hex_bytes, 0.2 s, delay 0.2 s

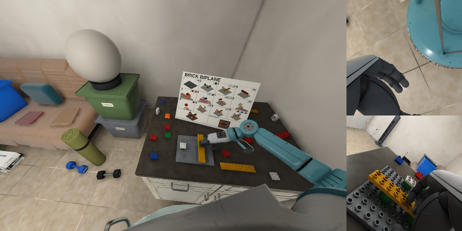R 177 566 294, -28 96 -2, -96 -28 9, 27, tips 16 17 107, 17 74 106, 6 44 74. L -245 943 -250, 11 73 -68, 21 -69 -70, 52, tips 15 -13 124, 21 -80 125, 4 -80 125. Base. Head -14 47. Camera 1500, 0 73 69, 100 0 0

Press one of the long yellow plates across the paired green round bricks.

7FF8477BA82A7FF7FAB0380080080080080080080080080080080080080080080075B800800800800800800800800800800800800800800
